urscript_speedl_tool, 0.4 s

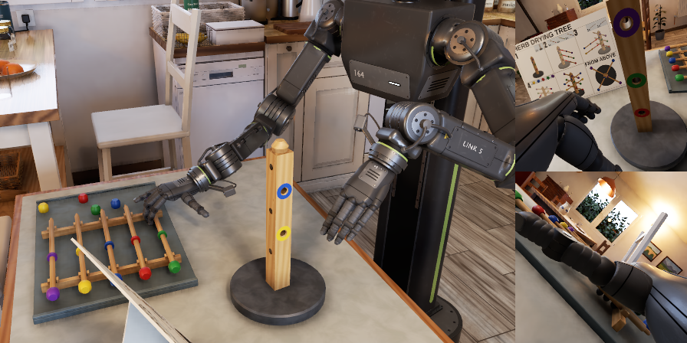R -220 600 976, -42 87 -27, -73 -50 -47, 52, tips 103 4 28, 17 68 105, 4 69 105, -11 65 103, -29 99 77. L 140 449 741, -29 94 19, 56 0 83, 81, tips 13 10 103, 18 -89 104, 3 -89 105, -11 -90 102, -24 -88 86. Base. Camera 611, 0 44 90, 100 0 0

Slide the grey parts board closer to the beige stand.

speedl(in_tool([-0.008, -0.031, -0.017, 0.00, 0.00, 0.00]), a=5) # right
rq_move(79) # right
set_thumb([0.000, 0.000, 0.000]) # right
set_index([0.000, 0.005, 0.001]) # right
set_middle([0.000, 0.000, 0.000]) # right
set_ring([0.002, -0.001, -0.004]) # right
set_little([0.000, 0.000, 0.000]) # right
speedl(in_tool([0.000, 0.000, 0.000, 0.00, 0.00, 0.00]), a=5) # left
rq_move(0) # left
set_thumb([0.000, 0.000, 0.000]) # left
set_index([0.000, 0.000, 0.000]) # left
set_middle([0.000, 0.000, 0.000]) # left
set_ring([0.000, 0.000, 0.000]) # left
set_little([0.000, 0.000, 0.000]) # left
set_base([0.000, 0.000, 0.000])
